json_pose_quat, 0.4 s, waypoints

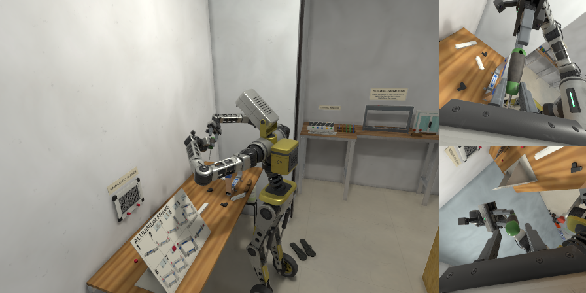R 414 81 435, -47 81 -34, -28 -51 -82, 50. L 372 160 408, 4 -88 -47, -83 -29 47, 26. Base. Camera -650 1351 1061, 57 -72 -39, -80 -60 -6
{"right": {"position": [0.414, 0.081, 0.435], "rotation": [0.497, -0.819, -0.003, 0.285], "gripper": 0.050}, "left": {"position": [0.372, 0.160, 0.408], "rotation": [0.446, 0.760, -0.397, 0.257], "gripper": 0.026}, "base": [0.000, 0.000, 0.000]}

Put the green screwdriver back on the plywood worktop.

{"right": {"position": [0.424, 0.064, 0.442], "rotation": [0.498, -0.819, -0.003, 0.286]}, "left": {"gripper": 0.000}}
